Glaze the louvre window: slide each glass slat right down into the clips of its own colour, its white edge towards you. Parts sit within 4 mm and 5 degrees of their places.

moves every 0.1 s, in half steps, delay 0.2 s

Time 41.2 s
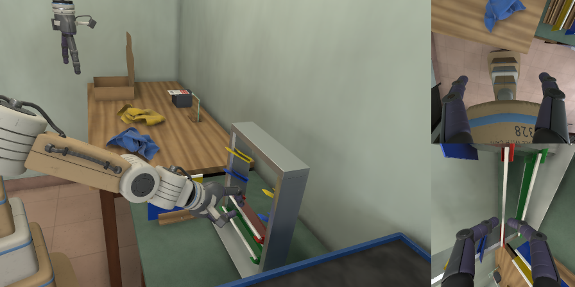C526 R518610395568557547445581481014t500484646i500515646e425542336 L389552485500600500560500420126t500575646i500426647e326481494

R466500526508530521500
R469502529508530523500
R468502527510530522500
R468502527510530520500
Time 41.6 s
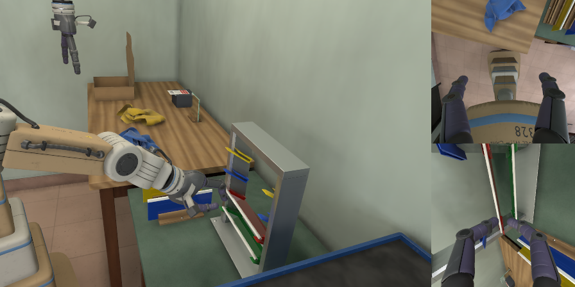C526 R509609398568563538433574498014t500484646i500515646e425541336 L389552485500600500560500420126t500575646i500426647e326481494

R470504527508530521500
R471504529508532521500
R471504529508532521500
R472502526510530520500e523484546
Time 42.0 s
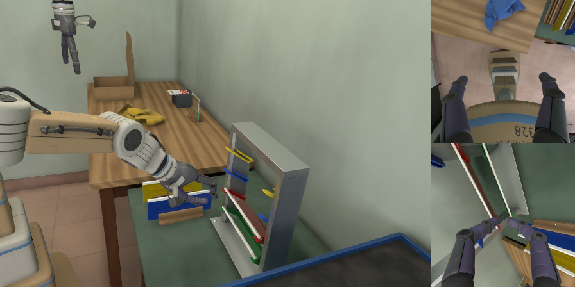C526 R504611403565570529425564516014t500484646i500515646e428540340 L389552485500600500560500420126t500575646i500426647e326481494

R471504524510530522500
R470504527508530523500
R470504527508530521500
R470504527510532520500
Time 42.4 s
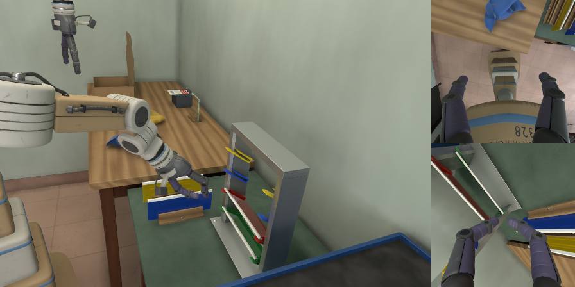C526 R497613409558579519422548540014t500484646i500515646e434536351 L389552485500600500560500420126t500575646i500426647e326481494

R472504526510532522500
R472504526508532523500
R470502527508530521500
R471502524508530521500
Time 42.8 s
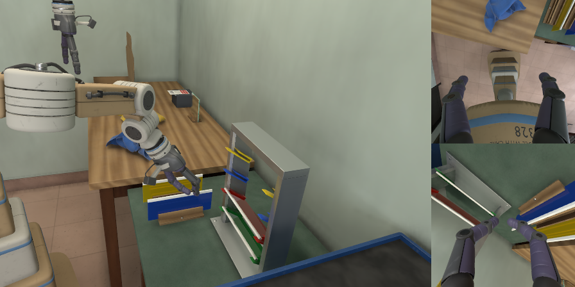C526 R491615414548587512427532561014t500484646i500515646e437535361 L389552485500600500560500420126t500575646i500426647e326481494

R471504524510532520500
R471504524510532520500
R470504527510530520500
R472504526508530523500
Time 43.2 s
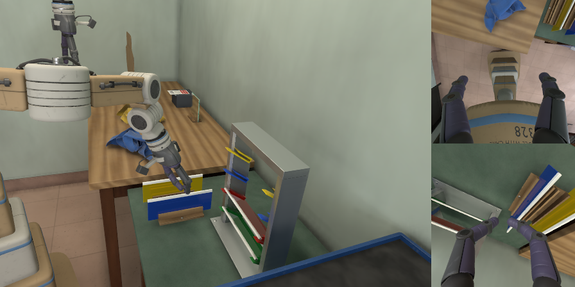C526 R486616419538592508437520576014t500484646i500515646e439535367 L389552485500600500560500420126t500575646i500426647e326480494

R473504524508528521500
R476504519507524517500
R481502514505518511500
R488498509504512507500
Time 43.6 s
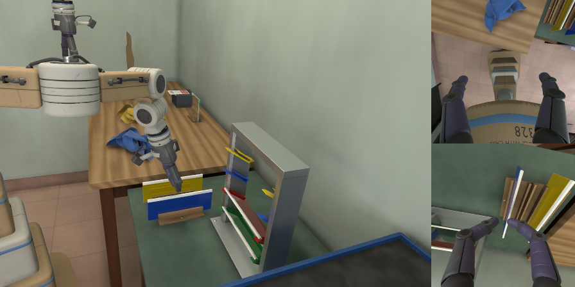C526 R479618425524597507456505590014t500484646i500515646e440536375 L389552485500600500560500420126t500575646i500426647e326481494

R491496505
hold
R498498499500500500500
hold
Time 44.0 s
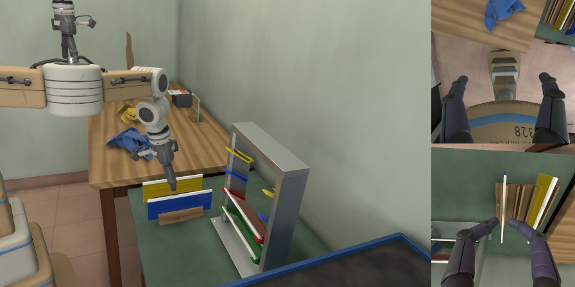C526 R477618426519598507463500593014t500484646i500515646e440536376 L389552485500600500560500420126t500575646i500426647e326480494

hold
R496496501
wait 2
R505506503
R512518507
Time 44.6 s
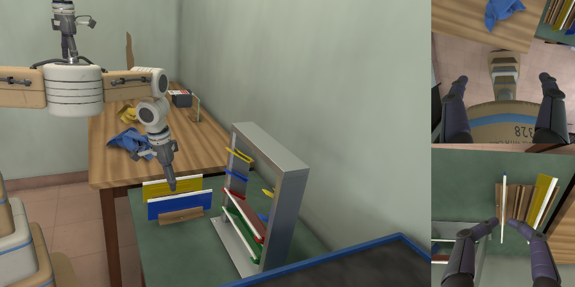C526 R477619426519598507463500593014t500484646i500515646e440537376 L389552485500600500560500420126t500575646i500426647e326481494

R517530510
R519536509
R519536507502500499500
R514530506t500505500i500496500
